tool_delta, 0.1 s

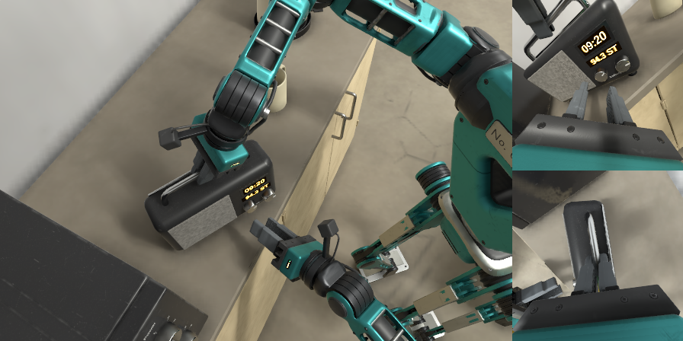R -154 541 323, -46 89 -2, -51 -25 82, 12. L -50 662 259, -69 21 69, 59 71 38, 35. Camera 723, -9 86 51, 99 10 0

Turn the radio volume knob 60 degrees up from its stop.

R498500505500500500489 L496494472500500500525
